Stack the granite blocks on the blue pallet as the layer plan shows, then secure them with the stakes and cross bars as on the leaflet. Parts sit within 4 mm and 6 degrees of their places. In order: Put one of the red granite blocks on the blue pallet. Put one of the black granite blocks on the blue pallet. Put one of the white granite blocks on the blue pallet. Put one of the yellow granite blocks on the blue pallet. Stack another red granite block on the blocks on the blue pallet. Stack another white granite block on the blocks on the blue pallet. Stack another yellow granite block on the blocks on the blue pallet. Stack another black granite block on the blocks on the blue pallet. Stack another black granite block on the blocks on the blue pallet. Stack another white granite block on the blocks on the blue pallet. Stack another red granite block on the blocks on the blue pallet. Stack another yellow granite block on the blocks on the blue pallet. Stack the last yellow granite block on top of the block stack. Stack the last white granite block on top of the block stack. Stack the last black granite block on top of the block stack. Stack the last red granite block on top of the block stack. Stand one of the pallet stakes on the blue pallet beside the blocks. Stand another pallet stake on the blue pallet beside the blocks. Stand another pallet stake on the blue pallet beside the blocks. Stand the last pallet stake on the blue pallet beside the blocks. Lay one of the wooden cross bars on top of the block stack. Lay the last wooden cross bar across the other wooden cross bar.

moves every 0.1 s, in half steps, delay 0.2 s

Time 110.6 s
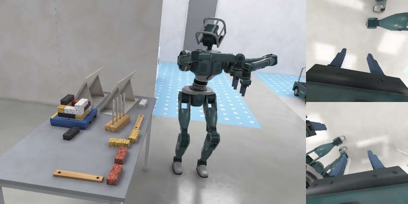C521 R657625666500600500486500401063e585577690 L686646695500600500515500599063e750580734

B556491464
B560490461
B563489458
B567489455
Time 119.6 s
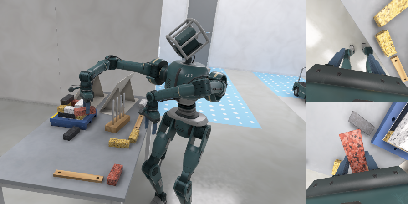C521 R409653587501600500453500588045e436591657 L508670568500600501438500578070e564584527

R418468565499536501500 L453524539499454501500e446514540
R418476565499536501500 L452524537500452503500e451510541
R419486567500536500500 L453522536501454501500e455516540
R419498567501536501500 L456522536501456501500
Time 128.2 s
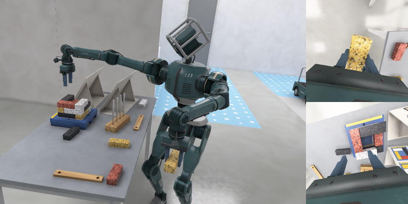C521 R375625618500600500510500599063e438584658 L534649462500600500407500537045e587592515

B499500497
B498499488
B496497475
R499500504 B494496461
L497494503 B491495449
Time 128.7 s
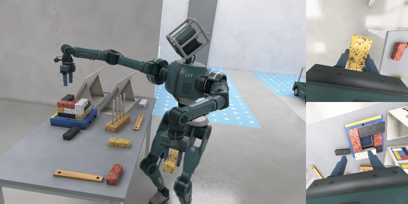C521 R375625622500600500512500599063e439584663 L531649463500600500408500539045e584592516

B489494439
B488493431
B488493426
B487493421
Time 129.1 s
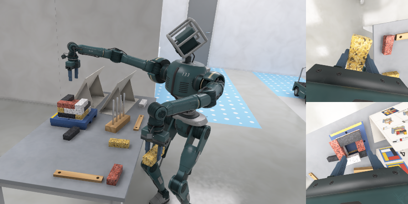C521 R376625657500600500527500596063e446584689 L505649475500600500415500553045e564592519

B487493421
B487493422
B488494427
B489494434
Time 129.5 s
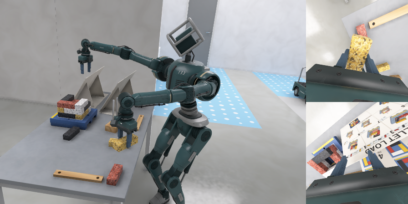C521 R389625711500600500551500586063e463584721 L468649503500600500431500573045e539592529

B491495443
B492496453
B494497464
B497498478
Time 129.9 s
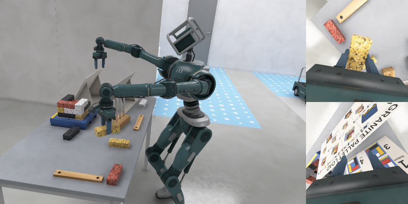C521 R406625746500600500565500576063e480584743 L448649527500600500445500583045e522592540

B499499490
B501499492
B503497482
B505495467
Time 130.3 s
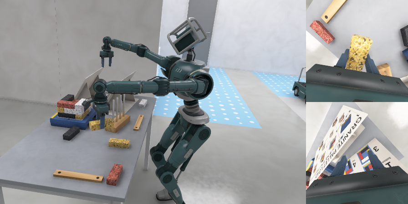C521 R410625753500600500568500573063e485584748 L443649533500600500448500586045e518592543

B507493454
B509492443
B510491434
B511490428
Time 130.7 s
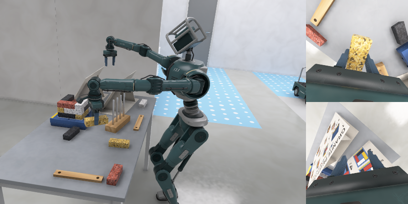C521 R419625771500600500575500566063e494584759 L429649548500600500457500590045e501592553

B511489424
B511488421
B511488421
B511489425
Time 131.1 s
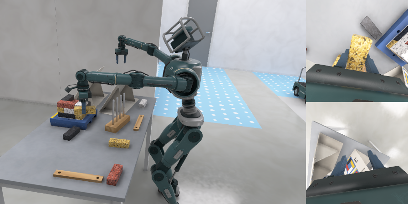C521 R447625808500600500589500546063e514584777 L402649590500600500480500598045e476592574

B511490429
B510491436
B508493446
B506494456
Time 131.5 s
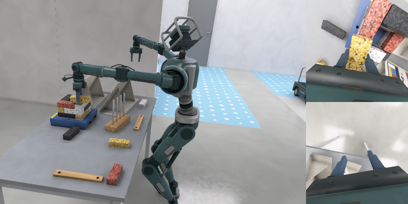C521 R473625832500600500596500528063e536584790 L389649625500600500499500600045e457592599

B505496469
B503497483
hold
hold
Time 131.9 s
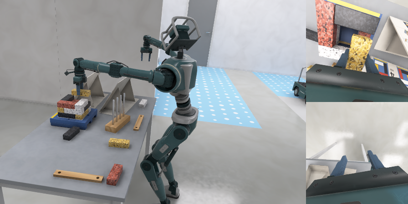C521 R492625844500600500599500517063e548584794 L385649648500600500511500599045e450592612

hold
hold
hold
hold
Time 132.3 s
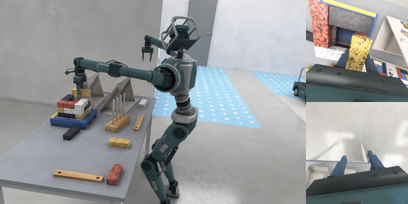C521 R492625844500600500599500517063e548584794 L385649649500600500511500599045e450592612

hold
L503506506501500501500
L506516511501502501500
L506528508
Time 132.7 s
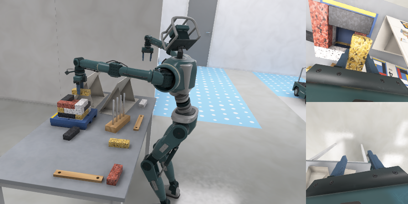C521 R492625844500600500599500517063e548584794 L385649649500600500511500599045e450592611

L501532501
L497532497
L496530496
L496528496
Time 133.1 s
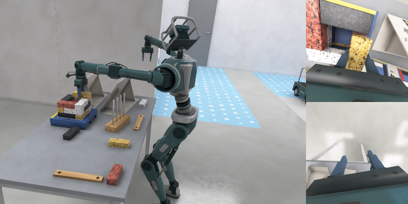C521 R492625844500600500599500517063e548584794 L385656650500600501512499599045e450595611

L496526496500500500518
L497518497
L500510500
hold
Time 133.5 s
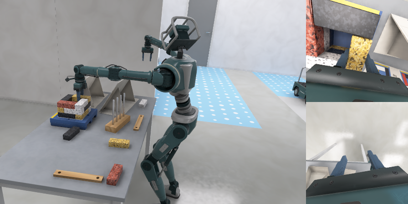C521 R492625844500600500599500517063e548584794 L384662649499600501512499599054e450598612

L500504500
hold
hold
hold
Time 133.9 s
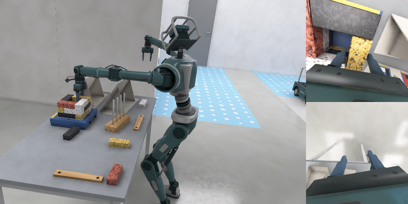C521 R493625844500600500599500517063e548584794 L384663650500600501512499599063e450599613

hold
hold
hold
L499500499
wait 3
R498506490 L500488500
R498512479500502500507 L499472499
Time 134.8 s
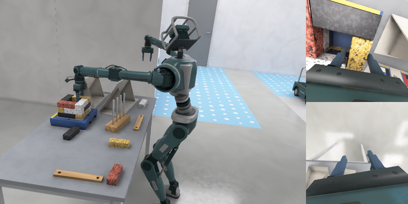C521 R493625844500600500599500517063e548584794 L384663649500600501512499599063e450599613

R500522459500504500500 L500448497
R500532438500506500500 L507436493500500500507
R501542419499508501500 L522448479
R502546407499510501500 L537468460
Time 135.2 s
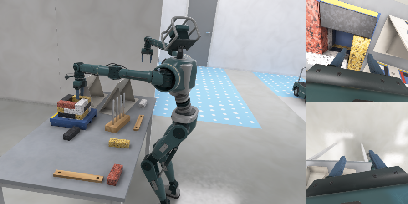C521 R492629836501600501599499514070e556586796 L384654649500600501512499599063e450594611

R500550400497510500500 L556486437500498500500
R500550400497510500500 L573494421
R500552400497510500500 L583502411500498500500
R502550401499510501500 L586508410
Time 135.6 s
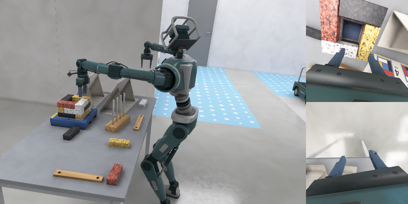C521 R493640816500600500600500507070e566591798 L395649637499600500511500599070e455590589

R502552398499510499500 L586520410500498500500e562506389
R502550401499510499500 L584534412e568512400
R500550400497508500500e497502500 L582542412500498497500
R501550402499508501500 L580546413500498497500
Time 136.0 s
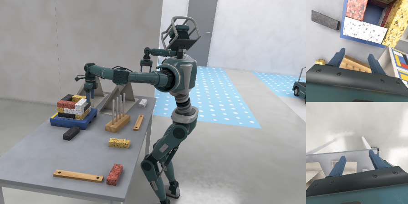C521 R494651793501600501600499499070e569594798 L415654616499600501510500600070e467591566

R501548402499510501500 L580546413
R503554399499510499500 L582548412499498499500
R502550401499510499500 L580544413
R501550402500510500500 L582544415499498499500
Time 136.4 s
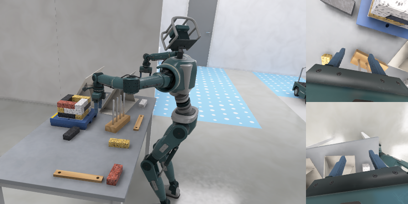C521 R494662772501600500600499493070e565595798 L432663598499600500508500600070e485597549

R502550401499510501500e447502495 L582546415
R502550401499508501500 L582546415499498499500
R501548405500508500500 L580546413
R502546412499510499500 L576542418500498497500
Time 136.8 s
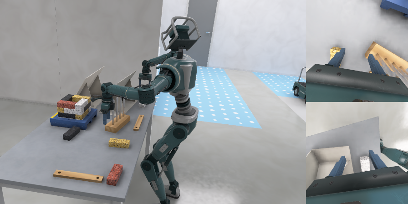C521 R495672752500600501599500486070e554596797 L449673580499600500507500600070e507605539

R501540425497508500500 L568536429e596516491
R502532439499506501500 L556530443500498500500
R501522457 L537520460
R500514473500502500500 L524514474
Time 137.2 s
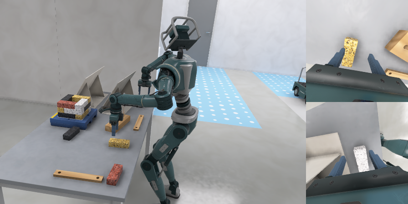C521 R495679738500600500598500481070e540599794 L461679568500600500506500600070e528608536

L511506488
R500500497
hold
hold
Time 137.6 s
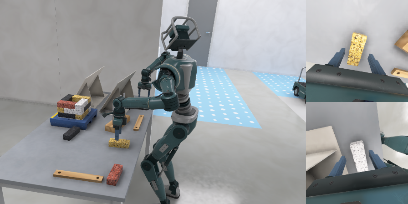C521 R495681735500600500598500480070e537600792 L464681564500600500506500600070e532608537

hold
L500508497
L501520496
L501532496
L501540499
L500540500e483502501
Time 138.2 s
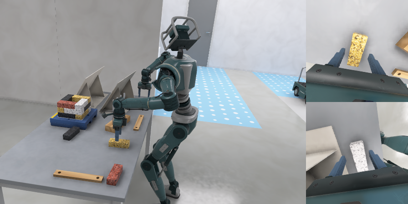C521 R495681735500600500598500480070e537600793 L464684564500600500506500600070e531607537

L500536500500500500460e486504501
L499528501500500500460e489506500
L499520501500500500460e493500499
L500510500500500500460
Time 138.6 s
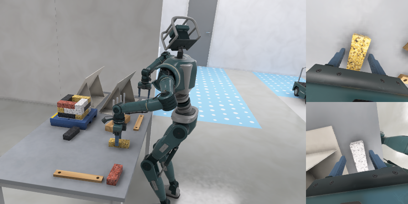C521 R495681735500600500598500480070e537600793 L464692564500600500506500600062e528608536

L501504499500500500460
L501502501500500500490
L501502501500500500490
L501502501500500500490
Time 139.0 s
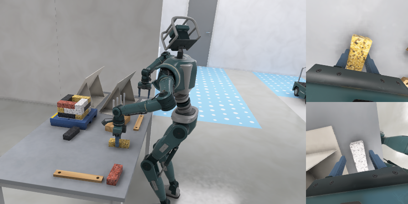C521 R495681735500600500598500480070e537600792 L464694564500600500506500600045e527608536

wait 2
L500488500
L500470500
L496442502
L494420503e520506502
L479418514
L463430525
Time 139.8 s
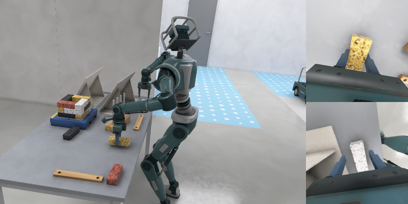C521 R495681735500600500598500480070e537600792 L464686564500600500506500600045e531608537

L436440542
L417442554500502500500
L409444560
L408444562500502500500
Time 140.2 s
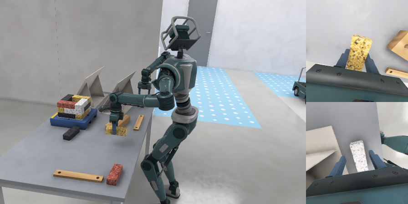C521 R495681735500600500598500480070e537600792 L452671572500600500506500600045e518606537

L410442561
L409442563500502503500
L408442562500502503500
L409442560500502500500e404468556
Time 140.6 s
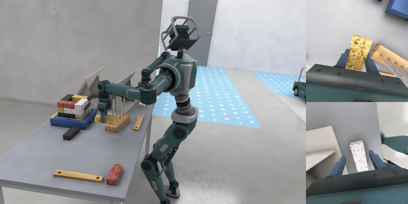C521 R495681735500600500598500480070e537600792 L435661583501600500507500600045e495600543

L408444562500502500500e408458564
L405448564e411462573
L402464565499502501500e415468582
L402482567500504500500
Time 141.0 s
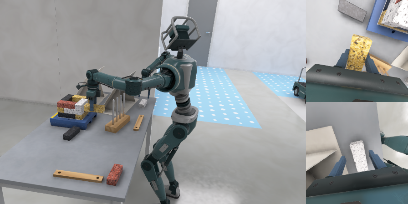C521 R495681735500600500598500480070e537600792 L413648597500600500509500600045e476593556

L399496567
L401504566
L416508556499502501500
L432510544
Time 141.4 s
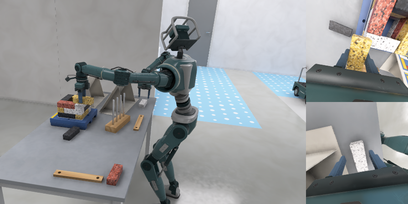C521 R495681735500600500598500480070e537600792 L392647612501600500510500599045e459590578

L453508530
L471506517
L487502505
hold
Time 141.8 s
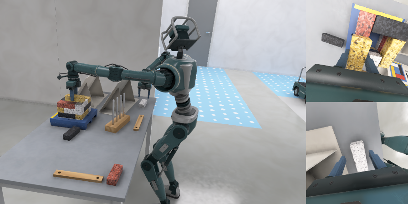C521 R495681735500600500598500480070e537600792 L382649619500600500511500599045e453593594

hold
hold
R504510498 L499502501501500499500
R506522497 L497506500
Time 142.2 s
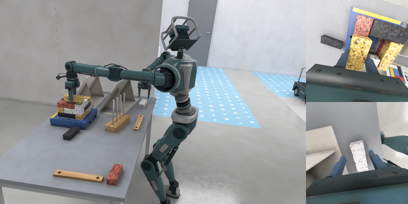C521 R495681735500600500598500480070e537600792 L381649619500600500511500599045e453593595

R504534496 L499510501
R503538497 L500510500
R503540500 L501510501
R501538501500500500460e491516495 L501510499501500501518
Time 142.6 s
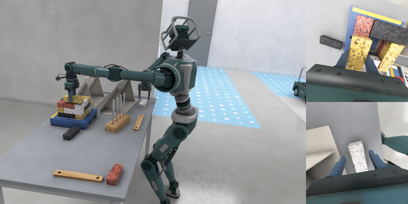C521 R496687734500600500598500480070e536604792 L380652619500600500511500599045e452594596

R500530500500500500460e490506496 L500508500
R500520500500500500460e494506497 L501504499500500500500
R500510500500500500460 L501504501
R500502500500500500460
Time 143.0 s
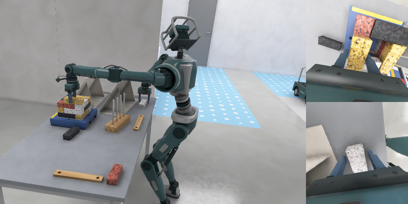C521 R496694734500600500598500480052e534606791 L380653619500600501511499599063e452595595

R500500500500500500460
R500500500500500500490
R500500500499500501490
R500500500499500501490
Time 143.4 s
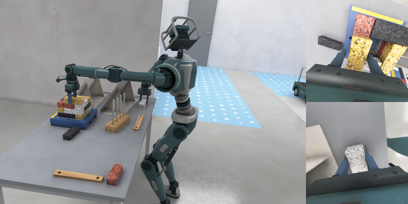C521 R496694734501600500598499480045e534606791 L380654619500600501511499599063e452595595

hold
hold
R500486500500500500500 L500494500
R501468501 L500486500
R499440501 L500472500
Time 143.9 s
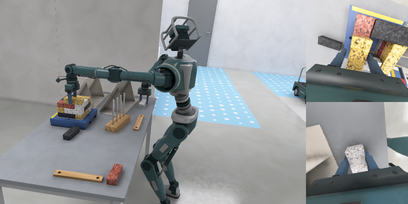C521 R496693734501600500598499480045e535606791 L380653619500600501511499599063e452595595

R503420506499502501500 L500464500
R509420519499506501500 L500460500
R517438540500512500500e557468520 L501464499499500499500e502490504
R525448567500518500500e584474524 L501472499e502484507
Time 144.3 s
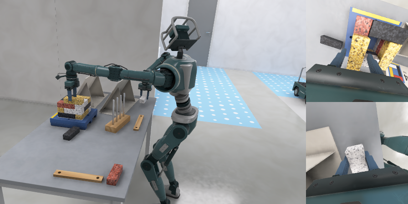C521 R498678737500600500597500477045e540600794 L380646619500600501511499599063e452592596

R534454586499522499500e608482524 L500484500
R542456599497526500500
R541454600499528501500
R541456600500528500500
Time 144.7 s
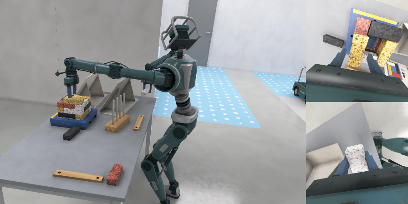C521 R505669756500600499592500462045e562596798 L380643619500600500511500599063e452589597

R539454602500528500500
R541456600500526500500
R541454603500526500500
R539454605500528500500e567520480
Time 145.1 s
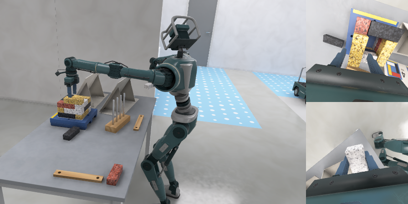C521 R513660777500600499583500445045e584598797 L380643619500600500511500599063e452589597

R539454602500528500500e555520482
R541454603503528500500e543516483
R539452605503528500500e531510488
R541454603500528500500e519508491
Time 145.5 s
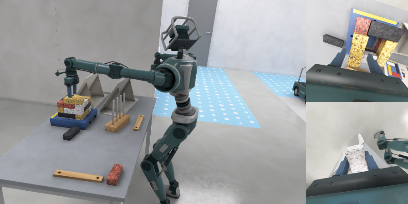C521 R522651798500600500571500429045e596602793 L380643619500600500511500599063e452590597

R541454603500528500500e510506495
R539454605500528500500
R539454605501528501500
R539454605503526500500
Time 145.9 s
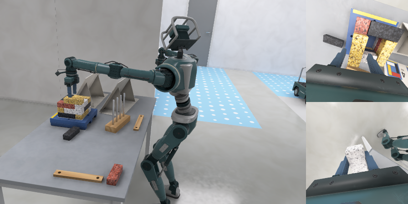C521 R529643817500600499557499418045e599603792 L380643619500600500511500599063e452590597

R541452603503526500500
R539452602501528499500
R539452605501528499500
R539452605503526500500
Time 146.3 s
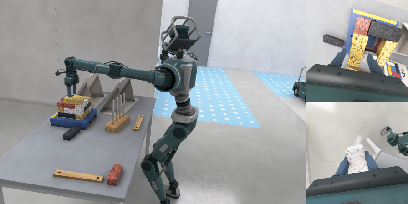C521 R538634838500600499540499409045e595601794 L380643619500600500511500599063e452590597

R539454602503526500500
R532458589503524500500
R525464573501520499500
R516472550501512499500
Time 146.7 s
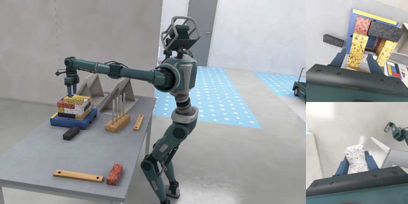C521 R546626858500600499523499403045e582594797 L380643619500600500511500599063e452590597

R510480531503508500500
R503488514503504500500
hold
hold
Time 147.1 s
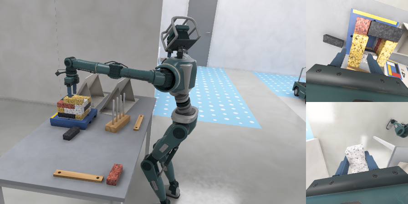C521 R549622866500600500516500401045e573589798 L380643619500600500511500599063e452590597

hold
hold
hold
R499496499
hold
